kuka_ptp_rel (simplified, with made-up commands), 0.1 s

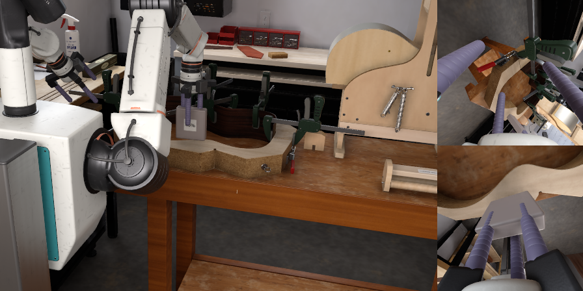R joints 147 -6 1 85 26 -73 -9, 661 -189 163, 0 0 -100, 51 -86 0, 44. L joints 146 26 19 94 -25 -27 104, 767 218 177, 57 -26 -78, 79 -9 61, 116. Torso joints 718. Camera -821 -591 712, 90 19 -38, 22 -97 4

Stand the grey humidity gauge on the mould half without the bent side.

R: PTP_REL {A1 0.14, A2 0.04, A3 -0.02, A4 0.29, A5 -0.07, A6 0.20, A7 -0.13}
R: GRIP(38.8)
L: PTP_REL {A1 0.10, A2 -0.01, A3 -0.04, A4 0.10, A5 -0.02, A6 0.04, A7 0.02}
